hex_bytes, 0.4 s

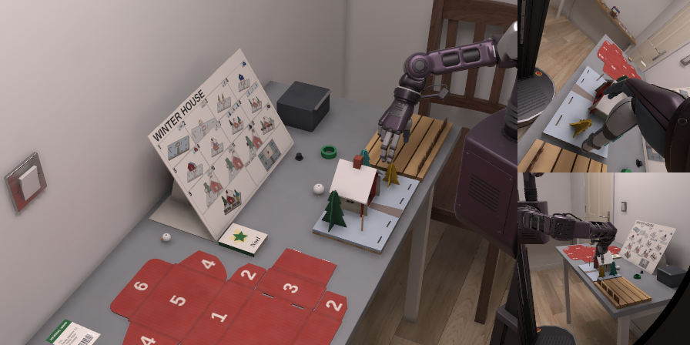R 278 1118 1446, -3 100 -4, -58 -5 -81, 81, tips 12 -10 103, 20 89 104, 5 89 105, -8 34 55, -18 33 50. Base. Camera 1242, -3 63 78, 100 5 0

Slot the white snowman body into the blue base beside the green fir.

7FE8007E080080080009D7FF87B80D8007AD81380479880A800800800800800800800800800
